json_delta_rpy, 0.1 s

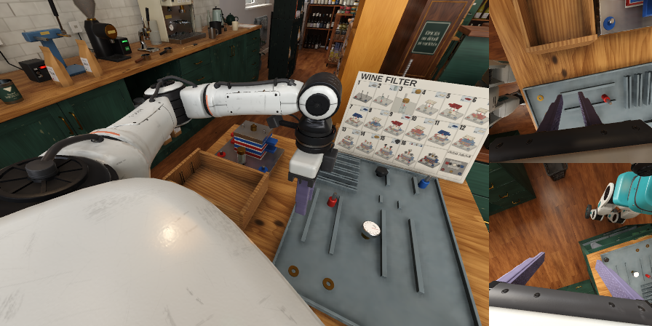R 360 -420 419, 0 0 -100, 0 100 0, 128. L 414 230 113, 5 -8 -100, 91 41 1, 39. Base. Head 54 41. Camera 119 68 505, 44 61 -66, 81 -59 0

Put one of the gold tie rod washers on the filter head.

{"left": {"position": {"x": -8.4, "y": -25.7, "z": -6.5}, "rotation": {"roll": 0.8, "pitch": 0.5, "yaw": -0.1}}}
